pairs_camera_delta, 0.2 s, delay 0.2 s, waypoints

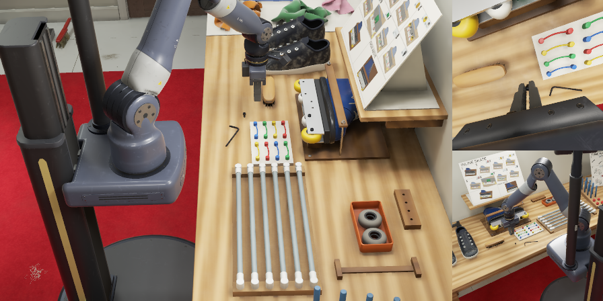R 95 -167 1886, 4 77 63, -1 63 -77, 9. Base. Camera 1144, -4 -77 -63

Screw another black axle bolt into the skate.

position x=+41 y=-38 z=-26 rotation rx=-1.1 ry=-22.9 rz=-18.6 grip=-9 | base forward=+0 left=+0 turn_left=+0.0
